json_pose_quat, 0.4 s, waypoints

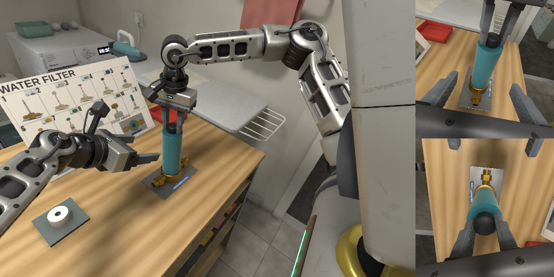R 489 -209 212, 0 1 -100, 97 25 0, 31. L 499 -100 199, -6 -86 -50, -100 7 0, 84. Base. Camera 171 179 584, 36 -69 -63, -83 -54 13
{"right": {"position": [0.489, -0.209, 0.212], "rotation": [0.002, -0.614, -0.789, -0.002], "gripper": 0.031}, "left": {"position": [0.499, -0.100, 0.199], "rotation": [0.366, 0.592, -0.632, 0.341], "gripper": 0.084}, "base": [0.000, 0.000, 0.000]}

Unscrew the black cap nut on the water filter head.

{"right": {"rotation": [0.000, -0.173, -0.985, 0.000], "gripper": 0.000}, "left": {"position": [0.499, -0.100, 0.200]}}
